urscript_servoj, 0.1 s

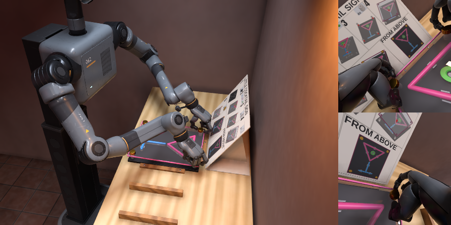R joints 35 22 -66 91 4 -81 89, 555 -8 37, 0 1 -100, 96 -27 0, 17, tips 15 24 107, 26 70 109, 6 44 66, -13 42 59. L joints 10 52 -45 113 11 -58 60, 518 214 37, -1 -1 -100, -100 -1 1, 17, tips 17 -23 107, 26 -69 109, 6 -43 75, -13 -40 67. Torso joints 785. Base. Camera 798 -937 1006, -29 75 -59, 93 37 1
servoj([0.6150, 0.3847, -1.1543, 1.5797, 0.0661, -1.4207, 1.5511]) # right
rq_move(211) # right
set_thumb([0.015, 0.024, 0.107]) # right
set_index([0.026, 0.070, 0.109]) # right
set_middle([0.006, 0.044, 0.066]) # right
set_ring([-0.013, 0.042, 0.059]) # right
servoj([0.1664, 0.9080, -0.7803, 1.9638, 0.1953, -1.0114, 1.0548]) # left
rq_move(210) # left
set_thumb([0.017, -0.023, 0.107]) # left
set_index([0.026, -0.069, 0.109]) # left
set_middle([0.006, -0.043, 0.075]) # left
set_ring([-0.013, -0.040, 0.067]) # left
set_torso([0.785])
set_base([0.000, 0.000, 0.0000])

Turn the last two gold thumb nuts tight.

servoj([0.6134, 0.3873, -1.1530, 1.5818, 0.0670, -1.4182, 1.5508]) # right
rq_move(221) # right
set_thumb([0.018, 0.028, 0.107]) # right
set_index([0.026, 0.065, 0.109]) # right
set_middle([0.006, 0.044, 0.075]) # right
set_ring([-0.013, 0.041, 0.067]) # right
servoj([0.1686, 0.9064, -0.7832, 1.9627, 0.1926, -1.0144, 1.0537]) # left
rq_move(220) # left
set_thumb([0.017, -0.027, 0.107]) # left
set_index([0.025, -0.064, 0.109]) # left
set_ring([-0.013, -0.040, 0.066]) # left
set_base([0.000, 0.000, -0.0002])
